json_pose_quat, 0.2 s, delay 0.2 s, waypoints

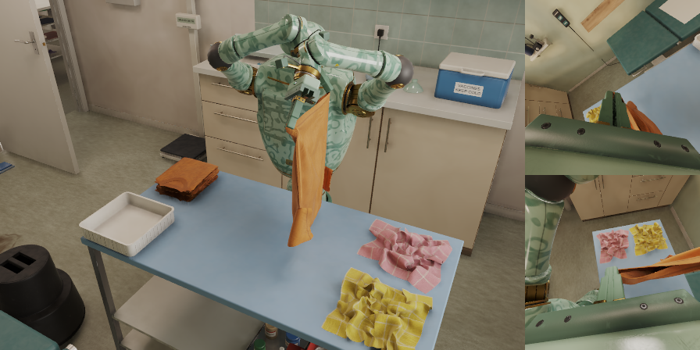R 347 204 490, 11 64 -76, 99 -3 11, 0. L 632 211 489, 70 0 -71, -54 -66 -53, 3. Base. Camera 1613 669 1001, -75 -41 -52, -48 88 -2
{"right": {"position": [0.347, 0.204, 0.490], "rotation": [0.198, -0.660, -0.668, -0.282], "gripper": 0.000}, "left": {"position": [0.632, 0.211, 0.489], "rotation": [0.158, -0.841, 0.383, -0.347], "gripper": 0.003}, "base": [0.000, 0.000, 0.000]}

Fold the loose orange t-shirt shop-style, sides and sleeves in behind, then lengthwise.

{"right": {"position": [0.348, 0.204, 0.490]}, "left": {"position": [0.631, 0.211, 0.490], "gripper": 0.004}, "base": [0.000, 0.001, 0.000]}
